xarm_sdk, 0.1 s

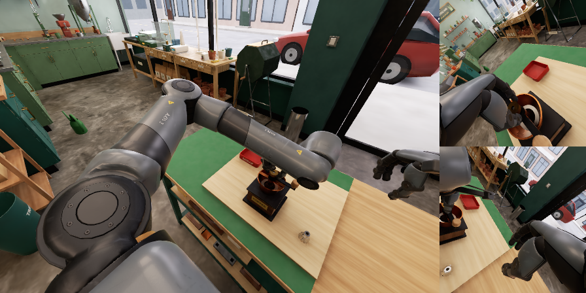R 568 -99 1137, 0 -1 -100, 90 44 0, 41, tips 17 18 123, 26 75 125, 6 76 125, -13 40 67. L 529 158 1019, 1 0 -100, -26 -97 0, 25, tips 16 -25 124, 25 -67 125, 6 -66 124, -14 -42 56. Camera 114 55 1470, 57 50 -66, 66 -75 0
right.set_servo_cartesian([567.6, -99.4, 1136.7, -179.8, 0.5, 116.3])
right.set_gripper_position(363)
right.move_thumb(16.9, 18.1, 123.4)
right.move_index(26.1, 75.5, 124.6)
right.move_middle(5.6, 75.7, 124.6)
right.move_ring(-13.1, 40.2, 67.2)
left.set_servo_cartesian([529.1, 158.0, 1018.6, 180.0, -0.8, -14.9])
left.set_gripper_position(222)
left.move_thumb(15.8, -24.8, 123.6)
left.move_index(25.3, -66.5, 125.0)
left.move_middle(5.6, -66.1, 123.9)
left.move_ring(-13.5, -42.5, 56.2)

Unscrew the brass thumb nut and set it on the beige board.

right.set_servo_cartesian([567.7, -99.4, 1136.5, -179.8, 0.5, 116.3])
right.set_gripper_position(366)
right.move_thumb(17.1, 17.7, 123.3)
right.move_index(25.9, 75.4, 124.4)
right.move_middle(5.6, 75.9, 124.6)
right.move_ring(-13.1, 41.0, 66.8)
left.set_servo_cartesian([530.0, 158.8, 1017.4, 179.9, -0.7, -33.1])
left.set_gripper_position(258)
left.move_thumb(15.9, -21.8, 123.6)
left.move_index(25.3, -70.1, 125.0)
left.move_middle(5.6, -68.9, 123.9)
left.move_ring(-13.4, -42.3, 56.5)
